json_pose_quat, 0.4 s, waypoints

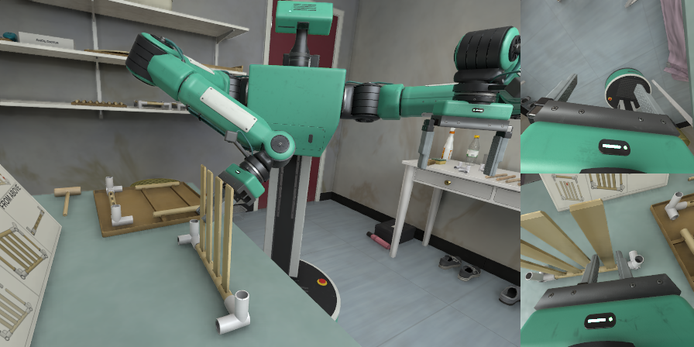R 606 -124 97, 48 -61 -64, -79 -62 0, 32. L 523 356 236, 0 0 -100, 0 -100 0, 110. Base. Camera 1106 67 327, -96 -16 -25, -18 98 7
{"right": {"position": [0.606, -0.124, 0.097], "rotation": [0.187, 0.814, -0.394, 0.383], "gripper": 0.032}, "left": {"position": [0.523, 0.356, 0.236], "rotation": [0.001, 1.000, 0.000, -0.001], "gripper": 0.110}, "base": [0.000, 0.000, 0.000]}

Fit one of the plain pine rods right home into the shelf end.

{"right": {"position": [0.601, -0.118, 0.101], "rotation": [0.188, 0.814, -0.394, 0.383]}, "left": {"rotation": [0.001, 1.000, 0.000, 0.000]}}
